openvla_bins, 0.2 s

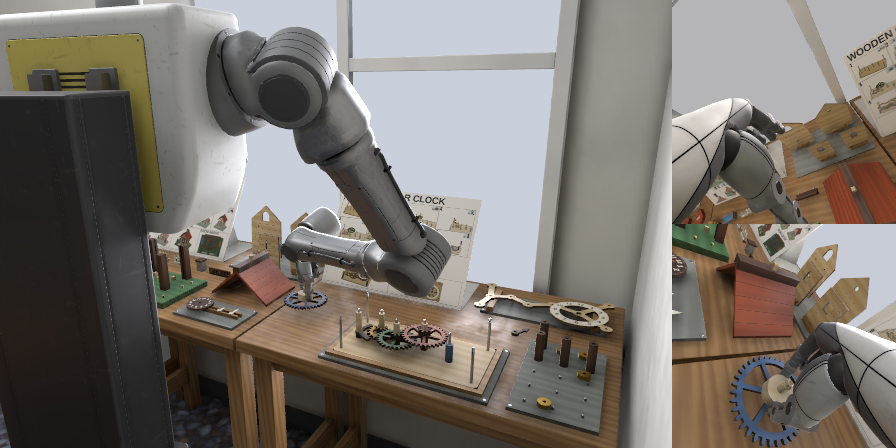R -78 175 1342, 2 96 29, -27 -27 92, 16, tips 15 27 134, 17 73 135, 7 47 70, -10 45 62. L -282 -168 1397, 2 96 29, -33 28 -90, 104, tips 9 10 133, 25 -112 135, 6 -113 135, -11 -113 131. Base. Camera 607, -2 -96 -29

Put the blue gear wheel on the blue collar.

128 128 128 128 128 128 3 128 128 128 128 128 128 128 128 128 127 129 127 128 128 128 128 128 128 255 128 128 128 128 128 128 128 128 128 128 128 128 128 128 128
